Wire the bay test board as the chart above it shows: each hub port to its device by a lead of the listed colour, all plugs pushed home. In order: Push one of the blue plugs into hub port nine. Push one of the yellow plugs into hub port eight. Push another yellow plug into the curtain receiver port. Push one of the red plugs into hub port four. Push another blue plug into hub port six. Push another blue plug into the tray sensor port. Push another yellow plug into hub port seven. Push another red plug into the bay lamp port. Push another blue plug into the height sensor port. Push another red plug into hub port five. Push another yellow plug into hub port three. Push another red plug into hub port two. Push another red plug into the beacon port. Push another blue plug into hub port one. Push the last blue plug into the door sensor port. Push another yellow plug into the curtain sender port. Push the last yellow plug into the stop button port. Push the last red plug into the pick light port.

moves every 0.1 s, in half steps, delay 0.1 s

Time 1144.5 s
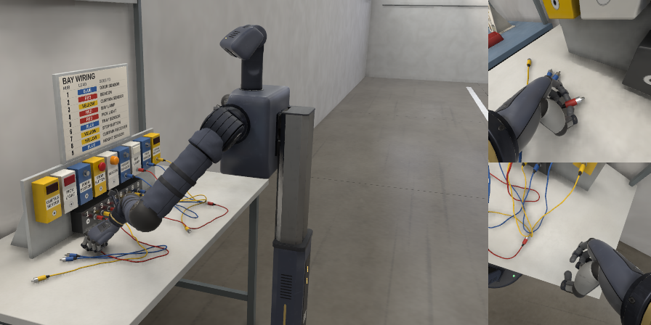C517 R483648788541584465424553537010t518529607i517565608m506543575r490540566l478539560e558608774 L373702642476593527575500566002t518466605i519441607m507456563r490459557l478459552e433639574

Lr500498499l500499499
hold
hold
hold
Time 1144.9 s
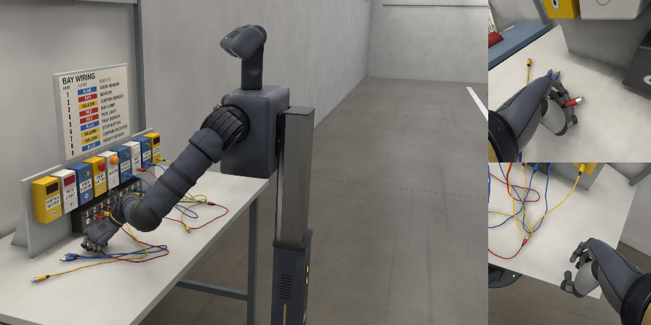C517 R483648788541584465424553537010t518529607i517565608m506543575r490540566l478539560e558608774 L373702642476593527575500566003t518466605i519441607m507456563r490457556l478458551e433639574

hold
hold
Lt501490496i502511495m500500501r500500501l501501501
L500498500t502484491i503517490
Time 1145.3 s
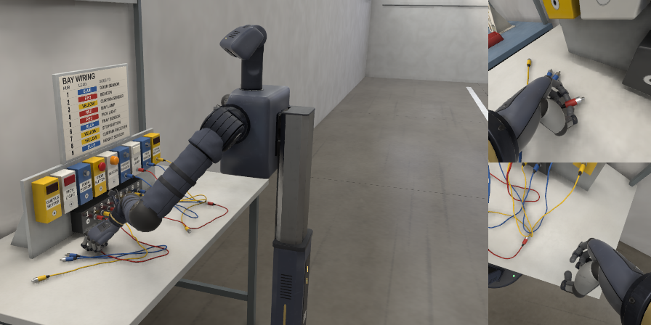C517 R483648788541584465424553537010t518529607i517565608m506543575r490540566l478539560e558608774 L373702642476593527575500566003t518466605i519441607m507456563r490457556l478458551e433639574

L500488500t502481489i503518488e494492494
L499474502t502482490i502517489m500499499e490488493
L500458504503500499500t501487494i502513493r500500499l500499499e489486494
L502446513505496496500t501491496i502509496m500499498r500499498e488488498
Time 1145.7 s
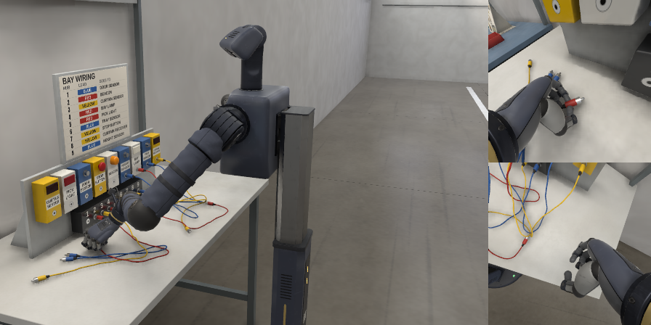C517 R483648788541584465424553537010t518529607i517565608m506543575r490540566l478539560e558608775 L373698643477593527575500566002t518466605i519442607m507455563r490457557l479459552e432637572

L509442534507492490500t501491496m500500499e485494519
L516446559515488485500t502490495i499510494e485502540
L522452580519482481500t502491496i500510495r499500500e485506560
L527458592523478478500e488512576
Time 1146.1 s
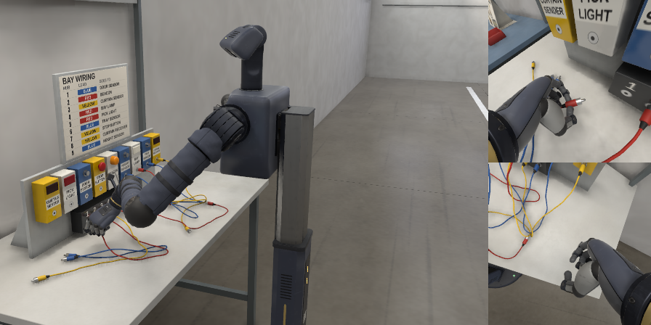C517 R483648788541584465424553537010t518529607i517565608m506543575r490540566l478539560e558608775 L375686652482592534570488571002t517466606i520442608m507455562r490456555l478458550e429637580

L529458598526478478500m500500501e493512580
L530460596528478479500e497510580
L530460596528478479500e503508579
L529460598529478480500e505506578
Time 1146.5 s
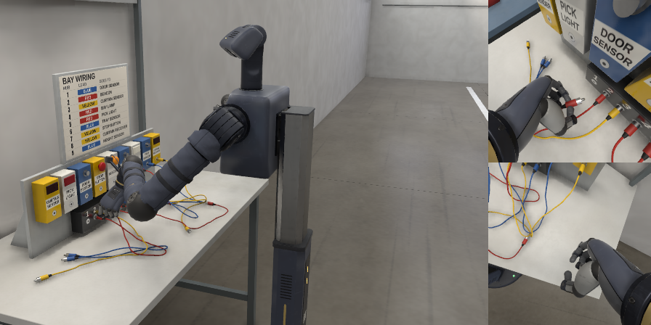C517 R483648788541584465424553537010t518529607i517565608m506543575r490540566l478539560e558608775 L381678671489588547555466576003t518466606i519442608m507455563r489456555l478458550e428638593

L529460598530478482500e509506575
L529460598531478485500e513504573
L528462595531480485500t502490495i502510494
L524466590530480487500i501509495
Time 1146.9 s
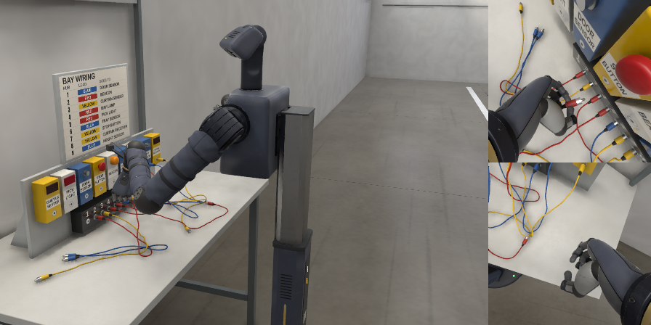C517 R483648788541584465424553537010t518529607i517565608m506543575r490540566l478539560e558608774 L388669693491576564536443573003t518466606i519442608m507455563r489456555l478458550e430640610

L510476574524484490500i501509495
L494488556516490495500t502491496
L478502536510494499500e488480518
L472510519t502490495i502510495e475474504
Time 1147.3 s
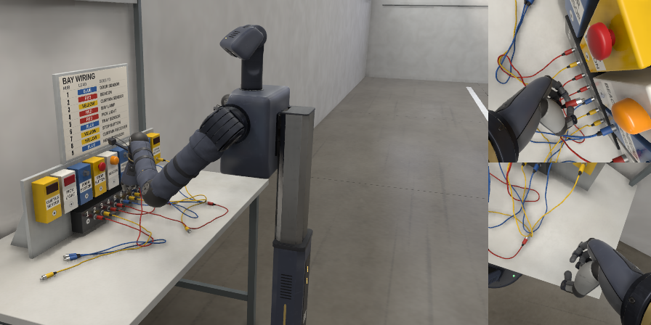C517 R483648788541584465424553537010t518529607i517565608m506543575r490540566l478539560e558608774 L390663710488565575523428565003t518466606i518442608m507455563r489456555l478458550e433639622

L474510506e481482501
L482506504i502509495
Lt502491496
L499498502500500500500
